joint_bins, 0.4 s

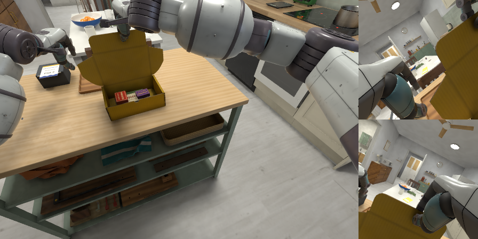R joints 110 44 -74 106 25 -64 74, 903 -115 277, 55 12 -83, 84 -4 55, 0, tips 22 47 152, 25 64 154, 9 55 79. L joints 83 25 -35 92 29 -62 21, 956 89 200, 44 -13 -89, -84 27 -46, 24, tips 22 -27 153, 22 -90 155, 8 -54 93. Torso joints 413. Base. Camera 218 -33 515, 63 -28 -72, -41 -91 0

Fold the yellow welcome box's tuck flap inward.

116 134 130 146 92 127 144 0 128 128 128 128 128 128 128 128 128 128 128 128 128 128 128 128 53 128 128 128 128 128 128 128 128 128 128 128 128 128
